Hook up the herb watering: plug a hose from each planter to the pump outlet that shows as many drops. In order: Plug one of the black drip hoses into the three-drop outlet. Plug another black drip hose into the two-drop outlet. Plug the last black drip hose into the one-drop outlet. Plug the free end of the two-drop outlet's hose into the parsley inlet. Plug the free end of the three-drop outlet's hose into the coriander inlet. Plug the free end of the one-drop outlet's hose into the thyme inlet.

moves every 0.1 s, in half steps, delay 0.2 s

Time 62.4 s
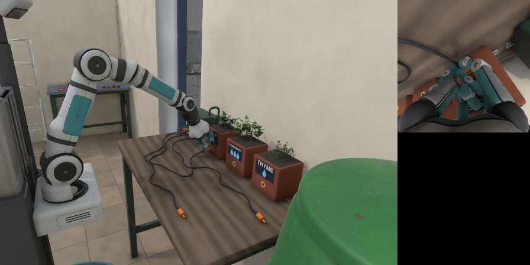C520 R515624536547585524575447540023t500532590i508483647m492486607r502490624l489483648e415524466

hold
hold
hold
R506504500
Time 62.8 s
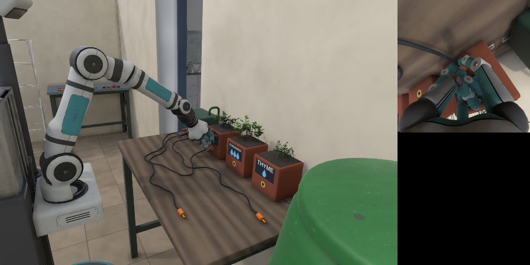C520 R516623537552581527571441538023t500532590i509482647m492486607r502490624l489482648e414523465

R490510492
R482510488
R482506488i491507495l509506495
R488502490i491501495l509500496
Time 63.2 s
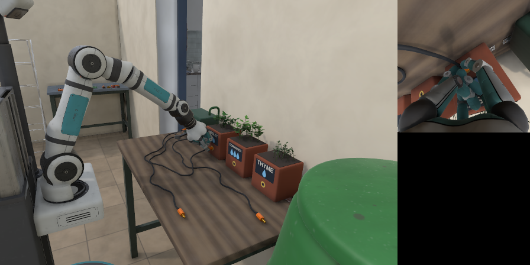C520 R514625535553580528570439537023t500532590i509494647m492486607r502490624l489493648e412522464

hold
hold
Ri505498500l497499500
Ri510497501l495499500
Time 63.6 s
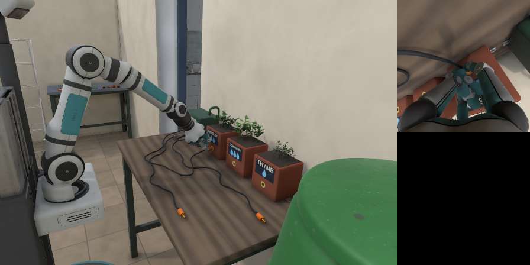C520 R513625535554579529570439537023t500532590i509497646m492486607r502490624l490496648e411522463

R496500496i510497500l494498499
Ri506498501l497499500
Ri499500500l500501500
Ri496501500
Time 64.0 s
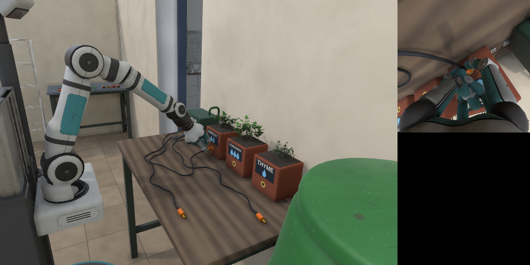C520 R512625534554579529570439537023t500532590i518494646m492486607r502490624l485494647e410522463

Ri496501500
hold
hold
R492474486
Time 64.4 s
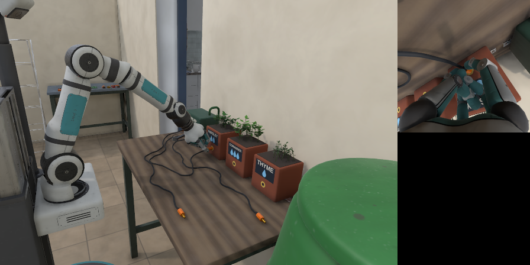C520 R512625534554579529570439537023t500532590i514495646m492486607r502490624l486496647e410522463

R489452468
R498446440
R514458416500504500500
R526472409500516502500
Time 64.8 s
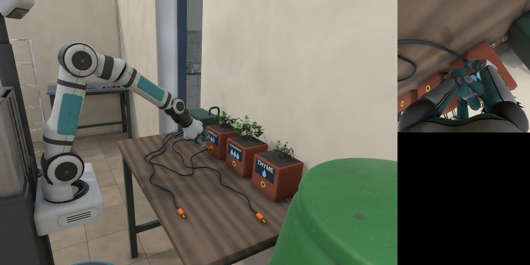C520 R511618528554579529570439537023t500532589i514495646m492486607r502490624l486496647e405520457

R530486411498530506500
R532494417498536506500
R532496421498538506500
R530498425498540506500
